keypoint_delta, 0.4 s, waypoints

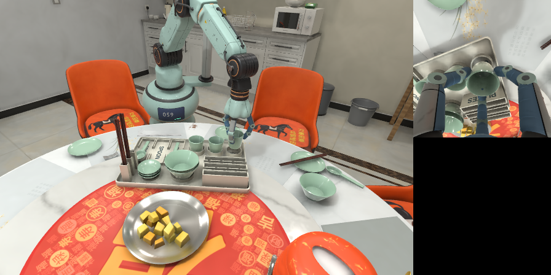R 113 444 712, 0 100 0, 60 0 -80, 48, tips 0 -31 146, 28 16 146, -28 16 146. Base. Camera 569, 1 54 84, 100 -2 0

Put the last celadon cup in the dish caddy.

R500524503509501487491501511t500511497i487492496m514492496 B500500500
